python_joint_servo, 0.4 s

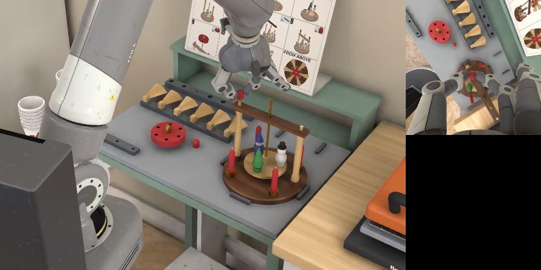R joints 26 22 10 107 2 42 8, 632 -127 247, 31 11 -95, 68 -72 14, 13, tips 0 -22 175, 30 98 176, 0 15 178, -30 103 173. Torso joints 791. Camera -658 -502 1095, 76 28 -59, 35 -94 2
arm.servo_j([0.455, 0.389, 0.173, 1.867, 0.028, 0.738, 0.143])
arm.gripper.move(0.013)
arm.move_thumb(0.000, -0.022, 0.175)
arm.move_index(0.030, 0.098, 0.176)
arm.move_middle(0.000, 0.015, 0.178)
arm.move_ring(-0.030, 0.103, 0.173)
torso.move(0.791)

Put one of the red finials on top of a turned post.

arm.servo_j([0.420, 0.418, 0.147, 1.814, -0.038, 0.818, 0.172])
arm.gripper.move(0.000)
arm.move_thumb(0.000, -0.014, 0.173)
arm.move_middle(0.000, 0.004, 0.173)
arm.move_ring(-0.030, 0.108, 0.170)
